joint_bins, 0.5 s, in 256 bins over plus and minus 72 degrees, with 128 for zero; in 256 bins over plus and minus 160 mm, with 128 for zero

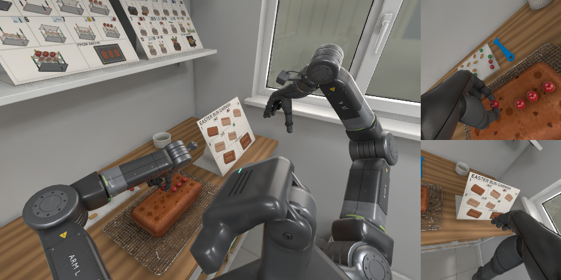R joints 132 51 -63 95 -90 115 -136, 422 -279 389, 0 0 -100, 100 0 0, 96, tips 15 -12 123, 21 106 124, 4 106 125, -13 107 122, -28 104 102. L joints 116 25 -94 99 72 -103 105, 533 106 134, 0 1 -100, -81 -58 0, 6, tips 15 -32 124, 16 -61 125, 7 -45 63, -10 -42 56, -22 -41 51. Torso joints 209. Base. Camera -51 145 679, 79 -32 -52, -37 -93 0

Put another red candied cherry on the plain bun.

128 128 128 128 128 128 128 255 128 128 128 128 128 128 128 128 128 128 128 128 128 128 128 126 125 126 129 127 129 133 0 129 128 128 128 128 128 128 128 128 127 127 127 128 128 128 128 128 128 128
